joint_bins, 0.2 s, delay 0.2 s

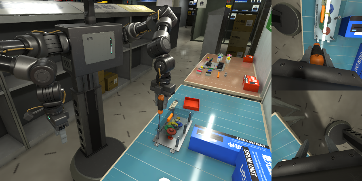R joints 108 61 -120 128 -73 -2 -116, 391 -391 181, 0 0 -100, -100 0 0, 55. L joints 113 -3 -129 80 -54 29 -89, 573 44 233, 0 1 -100, 99 11 0, 33. Torso joints 802. Base. Camera 977 -538 661, -63 63 -45, 70 71 2

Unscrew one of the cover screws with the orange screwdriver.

128 128 128 128 128 128 128 127 128 128 128 127 128 129 126 3 128 128 128 128
